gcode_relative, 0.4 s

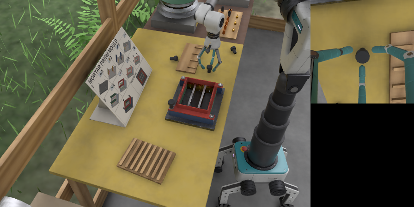R 327 -255 39, 0 0 -100, 61 -79 0, 48, tips 0 -30 200, 26 16 199, -27 15 199. Base. Camera 536 1020 1166, 5 -67 -74, -100 -3 -4

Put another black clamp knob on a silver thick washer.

G91 G1 X0.0 Y0.0 Z0.0 A0.0 B0.0 C0.0 S38.5
M100 (thumb) 0.0 5.0 0.0
M100 (index) -3.8 -1.9 0.0
M100 (middle) 3.9 -1.9 0.0
